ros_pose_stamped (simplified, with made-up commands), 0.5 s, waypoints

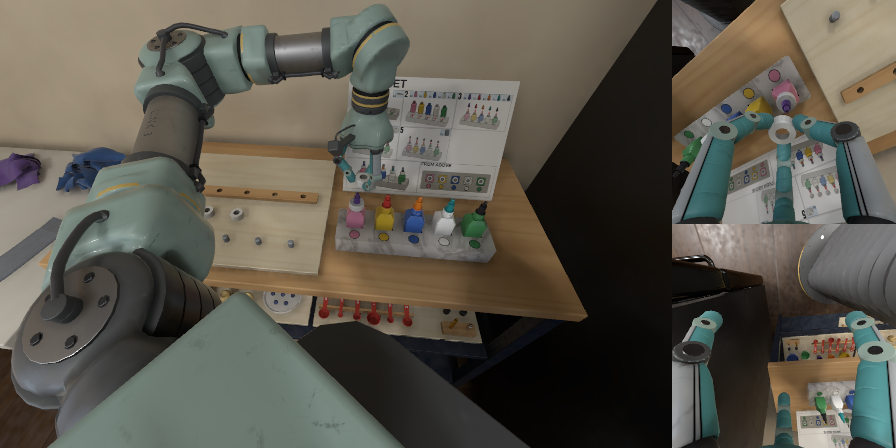R 335 -254 1122, 0 0 -100, 0 100 0, 142, tips 0 -82 147, 71 41 147, -71 41 147. L 457 302 1039, 0 1 -100, -53 85 1, 28, tips 0 20 146, 19 -11 146, -21 -12 146. Base. Head 41 49. Camera 84 52 1402, 50 43 -75, 65 -76 0
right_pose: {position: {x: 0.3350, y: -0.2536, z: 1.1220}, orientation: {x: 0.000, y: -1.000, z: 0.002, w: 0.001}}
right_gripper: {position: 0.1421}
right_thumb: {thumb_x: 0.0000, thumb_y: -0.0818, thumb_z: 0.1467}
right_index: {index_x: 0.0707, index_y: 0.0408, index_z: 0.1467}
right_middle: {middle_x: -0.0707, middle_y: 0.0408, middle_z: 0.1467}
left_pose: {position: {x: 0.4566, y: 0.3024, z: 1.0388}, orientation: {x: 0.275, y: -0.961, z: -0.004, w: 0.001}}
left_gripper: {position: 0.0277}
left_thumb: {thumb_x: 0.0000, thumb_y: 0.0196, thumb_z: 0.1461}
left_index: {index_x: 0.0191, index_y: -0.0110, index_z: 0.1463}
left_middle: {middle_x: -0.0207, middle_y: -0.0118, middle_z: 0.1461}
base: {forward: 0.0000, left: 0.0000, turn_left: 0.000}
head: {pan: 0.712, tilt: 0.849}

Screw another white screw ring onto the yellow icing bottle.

right_pose: {position: {x: 0.3350, y: -0.2543, z: 1.1218}, orientation: {x: 0.004, y: -1.000, z: 0.001, w: 0.001}}
left_pose: {position: {x: 0.4878, y: 0.2488, z: 1.0275}, orientation: {x: 0.340, y: -0.940, z: -0.003, w: 0.002}}
left_gripper: {position: 0.0132}
left_thumb: {thumb_x: 0.0000, thumb_y: 0.0084, thumb_z: 0.1411}
left_index: {index_x: 0.0036, index_y: -0.0027, index_z: 0.1391}
left_middle: {middle_x: -0.0062, middle_y: -0.0044, middle_z: 0.1400}
base: {forward: -0.0001, left: -0.0002, turn_left: -0.001}
head: {pan: 0.710, tilt: 0.849}
